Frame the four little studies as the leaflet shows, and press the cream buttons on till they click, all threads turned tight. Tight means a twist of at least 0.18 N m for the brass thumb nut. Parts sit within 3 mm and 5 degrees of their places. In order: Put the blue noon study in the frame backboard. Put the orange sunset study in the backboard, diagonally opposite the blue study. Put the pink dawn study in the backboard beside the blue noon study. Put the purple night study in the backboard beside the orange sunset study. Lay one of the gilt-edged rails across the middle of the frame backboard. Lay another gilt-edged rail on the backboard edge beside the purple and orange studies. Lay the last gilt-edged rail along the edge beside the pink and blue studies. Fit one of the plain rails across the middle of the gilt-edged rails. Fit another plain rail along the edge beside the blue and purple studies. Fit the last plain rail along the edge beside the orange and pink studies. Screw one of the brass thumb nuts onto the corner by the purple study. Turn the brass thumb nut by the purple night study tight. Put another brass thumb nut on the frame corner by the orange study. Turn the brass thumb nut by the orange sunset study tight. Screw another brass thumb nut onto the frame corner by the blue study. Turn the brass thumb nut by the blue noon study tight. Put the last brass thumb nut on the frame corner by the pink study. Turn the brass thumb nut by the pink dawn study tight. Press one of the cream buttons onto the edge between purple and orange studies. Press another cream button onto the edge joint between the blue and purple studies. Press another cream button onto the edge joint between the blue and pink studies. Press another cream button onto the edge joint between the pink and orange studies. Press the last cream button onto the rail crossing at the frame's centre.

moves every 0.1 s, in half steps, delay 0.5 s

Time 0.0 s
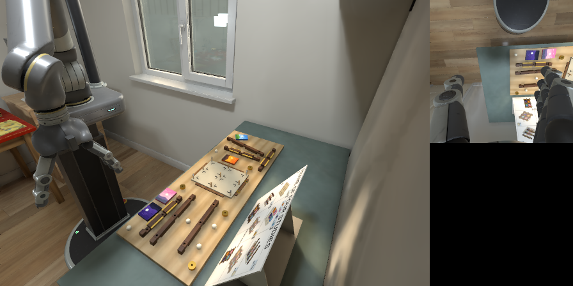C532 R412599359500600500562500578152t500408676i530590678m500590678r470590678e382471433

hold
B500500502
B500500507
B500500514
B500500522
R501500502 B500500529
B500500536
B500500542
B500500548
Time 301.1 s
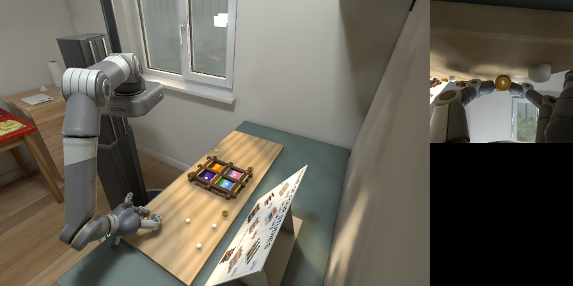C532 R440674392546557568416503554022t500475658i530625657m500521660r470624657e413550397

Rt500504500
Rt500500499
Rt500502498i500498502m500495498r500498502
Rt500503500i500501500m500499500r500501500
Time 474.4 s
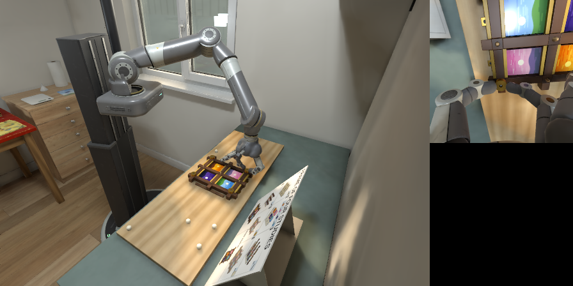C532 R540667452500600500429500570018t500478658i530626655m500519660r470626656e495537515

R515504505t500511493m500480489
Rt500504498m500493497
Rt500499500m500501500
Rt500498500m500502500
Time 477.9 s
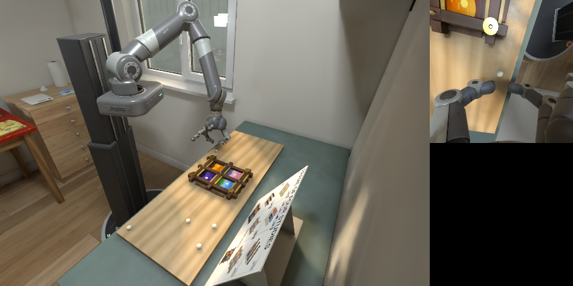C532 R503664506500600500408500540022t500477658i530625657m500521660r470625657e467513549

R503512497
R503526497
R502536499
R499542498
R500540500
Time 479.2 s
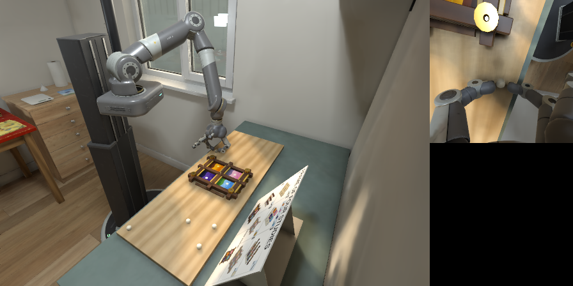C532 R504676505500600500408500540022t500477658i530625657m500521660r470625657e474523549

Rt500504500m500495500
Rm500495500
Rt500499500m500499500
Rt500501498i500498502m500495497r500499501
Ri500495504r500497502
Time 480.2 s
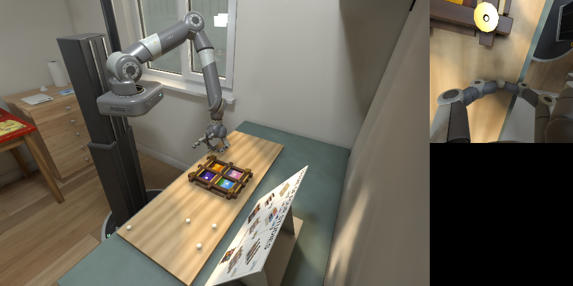C532 R504676505500600500408500540010t500481658i530625657m500514660r470625657e474523549

R500498500t500506497i500496503m500492496r500495504
R500492500
R500476500t500507496i500497502m500490495r500497502
R500456500
R499440498t500508496i500497502m500488495r500497502
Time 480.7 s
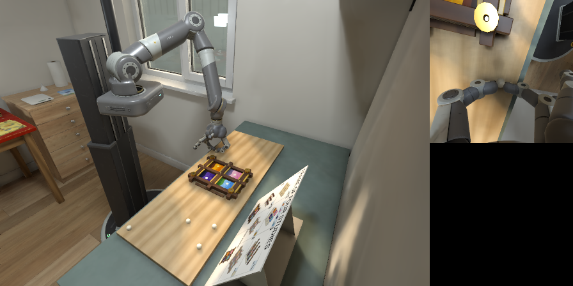C532 R504676505500600500408500540009t500481658i530617663m500514660r470618662e474523549

R499434498
R494444487t500509495i500497502m500487493r500497502
R487464467498498501500t500510495i500497502m500485492
R475482439498496501500
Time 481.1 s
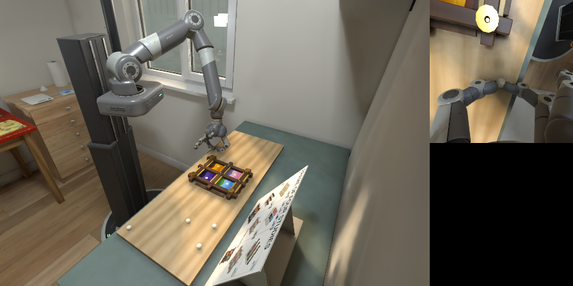C532 R504673505500600500408500540009t500481658i530613666m500514660r470613666e473521549

R465494409500494500500t500511494i500497502m500484491r500497501
R456500387500492500500e544492423
R450502376500492500500t500512493i500497502m500483490r500497502e548498412
R452502385500494500500i500497502m500482489e545502415
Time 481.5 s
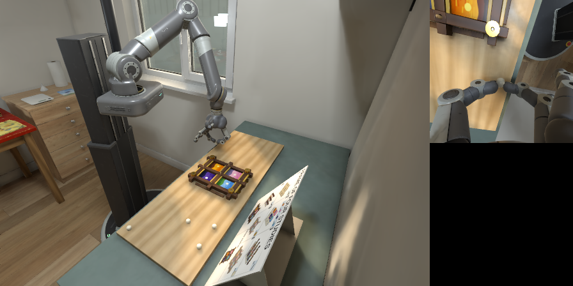C532 R503660504500600500408500540009t500482658i530610668m500514661r470610668e467510548

R462504406500494500500i500497502m500481489r500498502
R473508436t500513492i500497501m500480488r500497502
R485512465498498501500
R494512487t500514491i500498501m500479487r500497501
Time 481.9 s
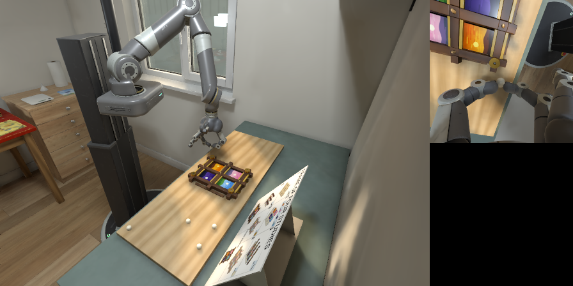C532 R496658486500600500406500535009t500482659i530607670m500514661r470606670e473507535

R500510497
R502506499t500515491i500497501m500478486r500497501
hold
Rt500516490i500497501m500477485r500498501
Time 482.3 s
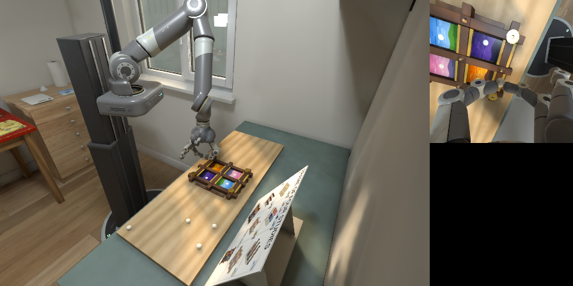C532 R488659465500600500405500531009t500482659i530603672m500514661r470604672e481508519

R498500501t500515490i500497502m500478486r500497502
Rt500512493i500495503m500483490r500495503
Rt500509495i500495503m500487494r500494503
Rr500496502
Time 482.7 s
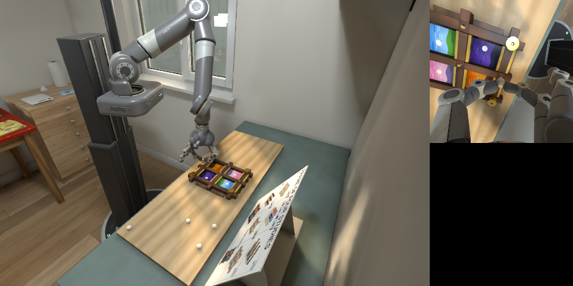C532 R487661463500600500405500531009t500482659i530601673m500514661r470601673e483510518

Ri500499500m500487493
hold
R500502500
R501504502
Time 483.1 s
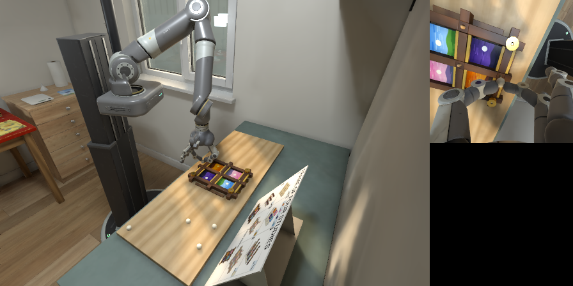C532 R487661463500600500405500531009t500482659i530597675m500514661r470597675e483510518

R503508503
R501514502r500501499
R500520500
R502522499
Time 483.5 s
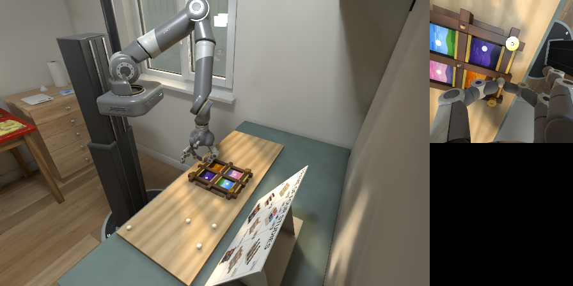C532 R487661463500600500405500531009t500482659i530594677m500514661r470593677e483510518

R500516500
R500510500
hold
hold
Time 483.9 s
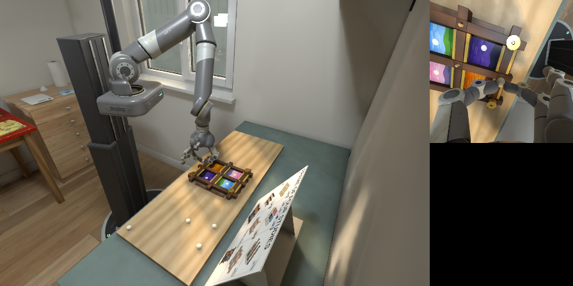C532 R487664464500600500405500531009t500482659i530594676m500514661r470594677e484512518

hold
R500502500
R500506500
R500512500
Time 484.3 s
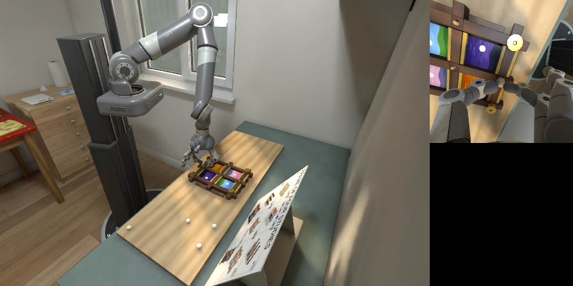C532 R487667464500600500405500531009t500482659i530594676m500514661r470594676e486515518

R500516500
R500524500t500510494i500501500m500485492
R500530500t500511494m500482491
R498534501t500512494m500479490
R498538501t500514494m500477489
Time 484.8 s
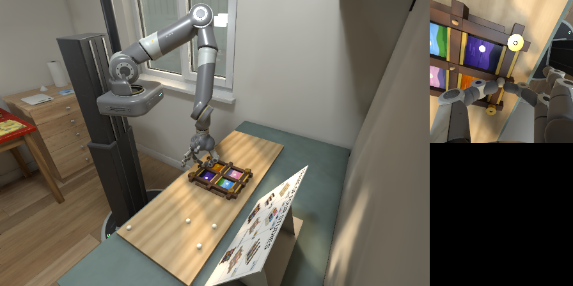C532 R487668464500600500405500531009t500482659i530594676m500514661r470594676e486516518

R500540500t500516494m500475489
R500540500t500516494m500474489
R498538501
hold
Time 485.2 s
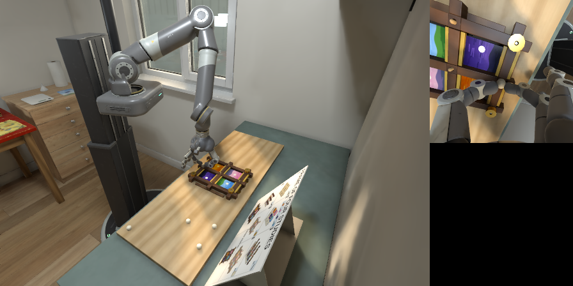C532 R487670463500600499405501531010t500482656i530595676m500515658r470594676e487517517

hold
hold
R498530501
R498526501
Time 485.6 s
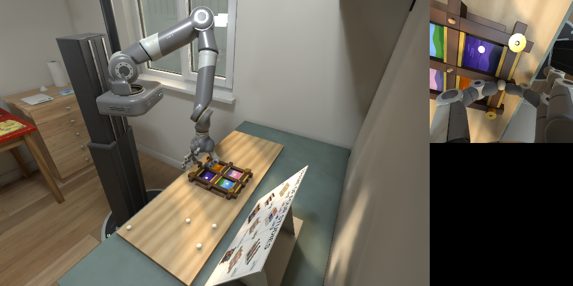C532 R488671463501600499405501531012t500482654i530595676m500517656r470594676e488518517

R498518501
R498508501
R498500501
R498492501
R500492500t500516492m500474485
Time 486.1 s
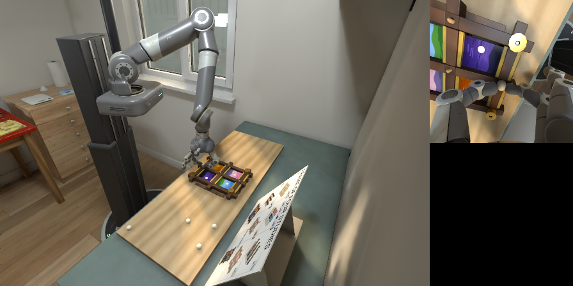C532 R488671463501600499405501531011t500482654i530595676m500516656r470594676e488519517

R500494500
Rt500517490m500474483
Rt500517489
hold
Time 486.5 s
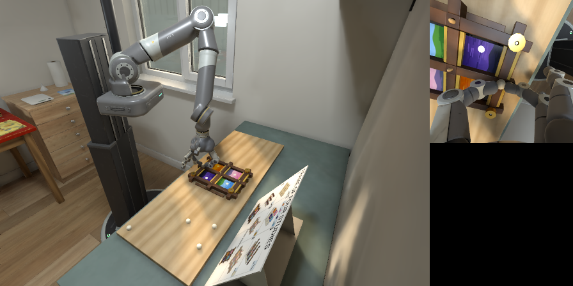C532 R487670464500600499405500531010t500482657i530595676m500515660r470594676e487518517

hold
hold
R500496500
R500494500
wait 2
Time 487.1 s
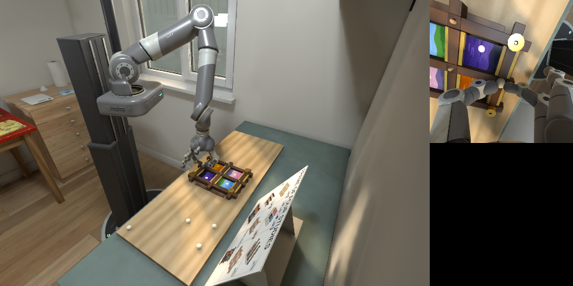C532 R487669464500600500405500531009t500482659i530595676m500514661r470594676e487516517

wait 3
R500496500
R500492500
R500486500
R500484500
R498486501
R498488501
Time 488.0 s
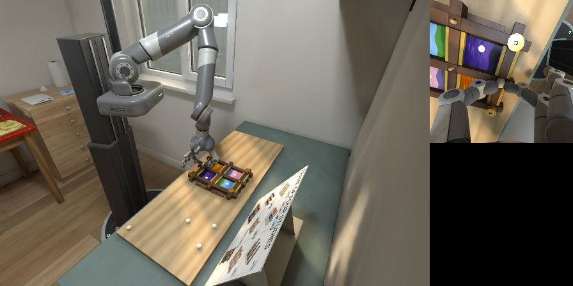C532 R487668464500600500405500531009t500482659i530595676m500514661r470594676e487516517

hold
R499496498
hold
hold
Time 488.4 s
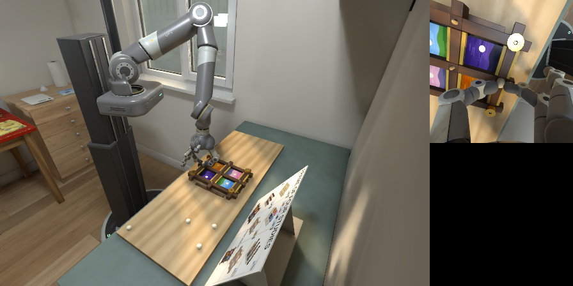C532 R487666464500600500405500531009t500482659i530595676m500514661r470594676e486514517

R500500500
R500504500
R500508500
R500512500
R502510499
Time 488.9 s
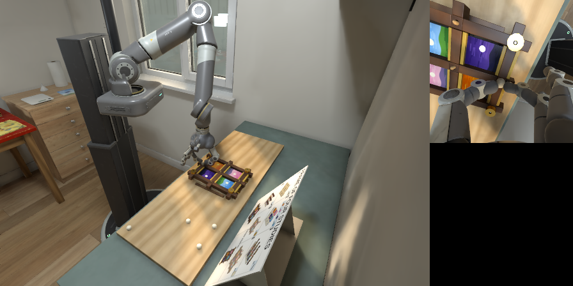C532 R487665464500600500405500531009t500482659i530595676m500514661r470594676e485513517

hold
R500498500
hold
hold
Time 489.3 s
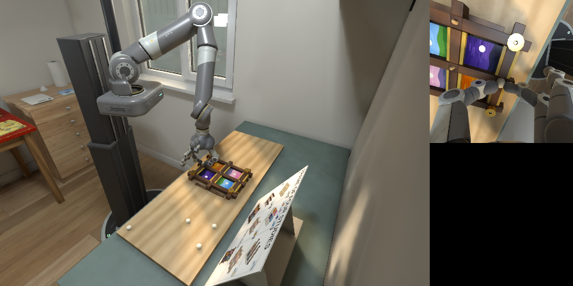C532 R487667464500600500405500531009t500482659i530595676m500514661r470594676e486514517

R500500500t500509495m500486492
Rt500499500m500499500
Rt500498500m500501500
Rt500497500m500503500
Rt500495500m500504500
Ri500508496m500506500r500509496
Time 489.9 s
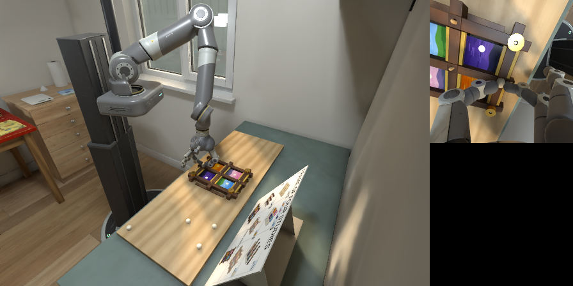C532 R487668464500600500405500531009t500482659i530595676m500514661r470594676e487516517

Rt500498499i500517491m500504499r500519490
Ri500520488m500502499r500520488
Ri500516489m500500499r500516489
Ri500513490r500513490
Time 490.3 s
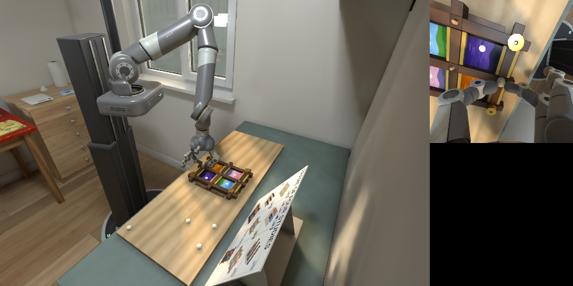C532 R487668464500600500405500531012t500480659i530595676m500516661r470594676e487516517

Ri500509493r500509493
Ri500506495
Rt500501500
R500496500r500501499
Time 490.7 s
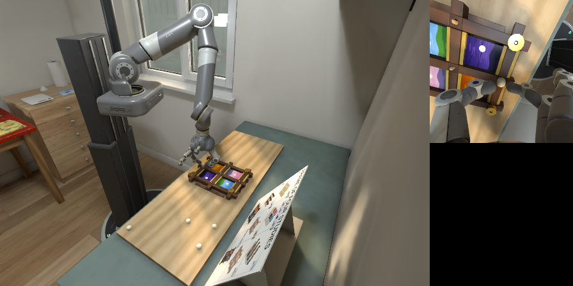C532 R487668463500600500405500531019t500478658i530612667m500520660r470613666e487516517

R500492500i500501499r500501499
R500488500
R500488500
R500492500
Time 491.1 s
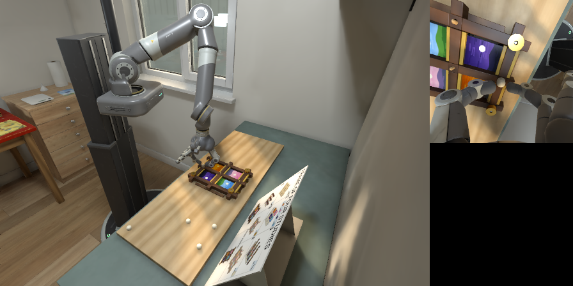C532 R487668464500600500405500531019t500478658i530623658m500520660r470623658e487516517

R500496500
hold
hold
Rt500504500m500496500
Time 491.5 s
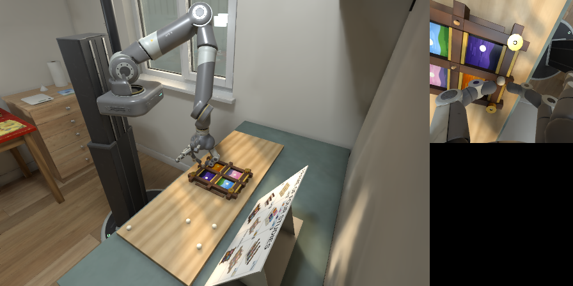C532 R487666464500600500405500531018t500478658i530624657m500520660r470624657e486514517

Rm500495500
Rt500504500m500495500
Rt500504500m500495500
Rm500495500
Rt500503500m500495500
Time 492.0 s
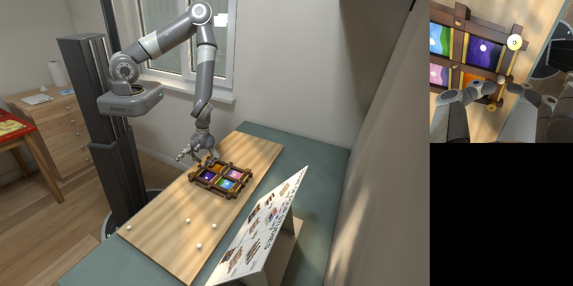C532 R487666464500600500405500531018t500479658i530624657m500520660r470624657e485513517

Rt500504500m500495500
Rt500504500m500495500
Rt500504500
Rt500504500
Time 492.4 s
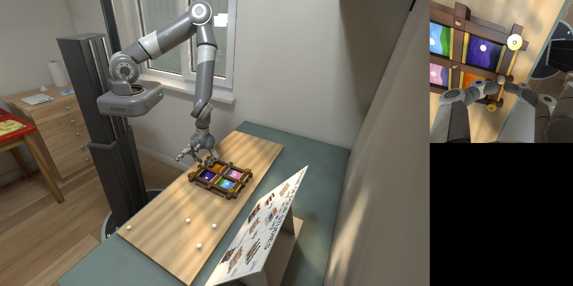C532 R487666464500600500405500531007t500483658i530624657m500514660r470624657e485513517

Rt500501499i500499501m500497498r500499501
Rt500502498i500494505m500495497r500495505
Ri500493506r500493506
Ri500492506m500496498r500493506
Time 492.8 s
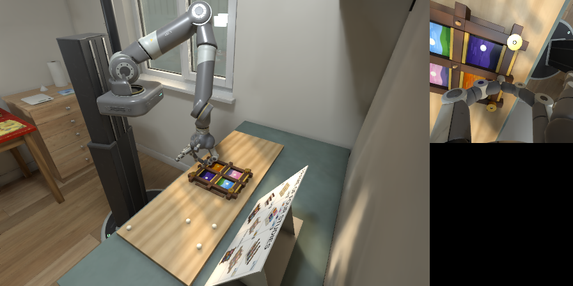C532 R487666464500600500405500531000t500487658i530624657m500508661r470624657e485513517

R500502500i500492506
R500506500r500496503
R500512500t500501499i500496503m500497498r500498501
R500518500i500497502r500499501
R500524500t500503499i500499501m500493497r500498501
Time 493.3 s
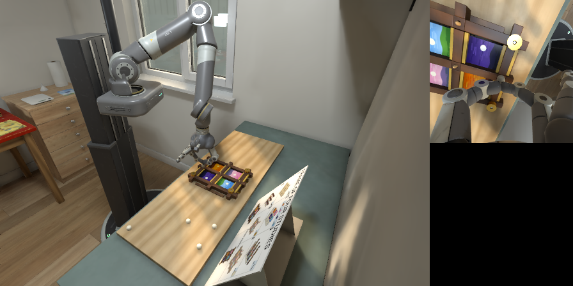C532 R487666464500600500405500531000t500488658i530619662m500507660r470619662e485513517

R500530500t500509496i500498501m500484492r500497502
R497536500t500514494i500495503m500477487r500497502
R500540500i500492505r500493505
R498542501i500492505m500478491r500492505
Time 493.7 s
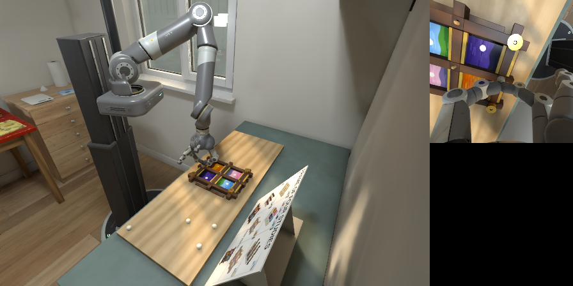C532 R487667464500600500405500531000t500488657i530612667m500507659r470615665e486514517

R498542501i500492505r500493505
R498542501t500512498i500493503r500495503
hold
R498538501i500496501r500499500
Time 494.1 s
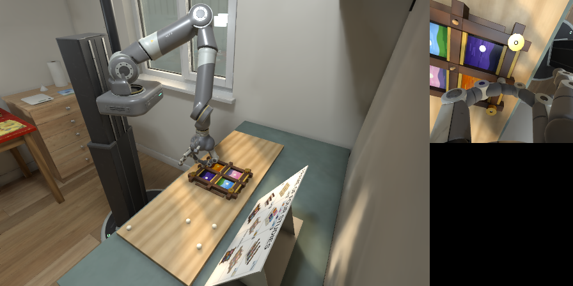C532 R488668463501600499405501531000t500490652i530608669m500507654r470612667e487516517

R498534501i500497501r500499500
R498524501r500497501
R498514501r500496502
R498504501r500495502
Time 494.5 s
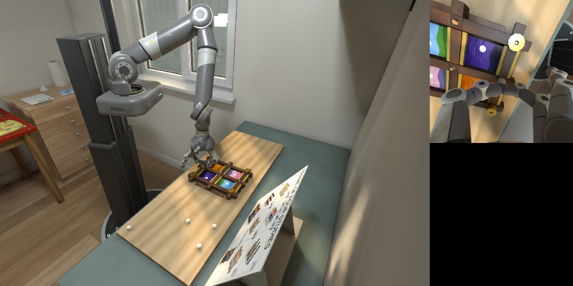C532 R488669463501600499405501531000t500490651i530597675m500507653r470603673e487516517

R500498500m500478490r500496502
R500496500t500513494m500478488r500496502
R500496500m500478486
hold
R500498500m500478485r500499500
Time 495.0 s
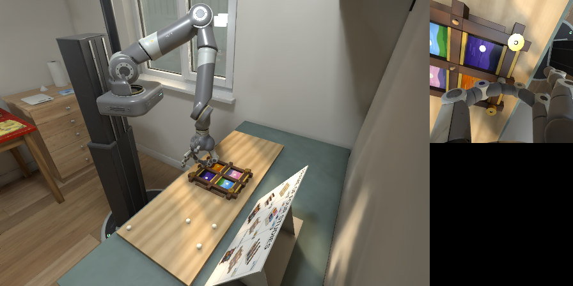C532 R487668464500600499405501531000t500490653i530595676m500506655r470600674e486515517

hold
hold
R500500500
R500498500t500508495i500508497m500486490r500508496
